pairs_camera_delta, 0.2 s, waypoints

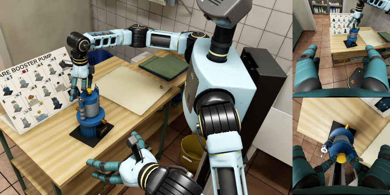R -273 -36 1031, -8 78 62, 12 -61 78, 112, tips 19 -92 115, 19 92 115, -19 18 130, -19 -18 130. L -75 143 596, -59 -14 79, 76 -42 50, 112, tips 19 66 131, 19 -66 131, -19 -66 131, -19 66 131. Base. Camera 1670, 8 -78 -62

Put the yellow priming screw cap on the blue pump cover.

R: position x=+5 y=-6 z=+9 rotation rx=-2.8 ry=+27.9 rz=+22.5 index index_x=+0 index_y=+1 index_z=+0 middle middle_x=+0 middle_y=-16 middle_z=-6 ring ring_x=+0 ring_y=+15 ring_z=-6 | L: position x=+0 y=+0 z=+0 rotation rx=+0.0 ry=+0.0 rz=+0.1
